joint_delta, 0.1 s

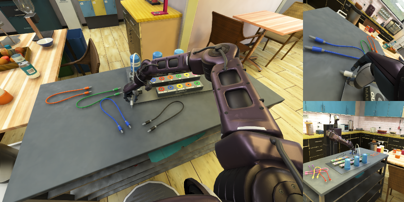R joints 96 33 -120 80 -45 39 131, 537 -67 32, -10 3 -99, 31 95 0, 11, tips 13 23 104, 13 56 105, 6 37 62, -8 34 55, -18 33 50. Torso joints 649. Base. Head -20 50. Camera 124 -28 506, 61 -22 -77, -34 -94 0

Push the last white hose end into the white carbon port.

R494500499500498494497503t500498500i500502500m500500500r500500500l500500501 B500500500
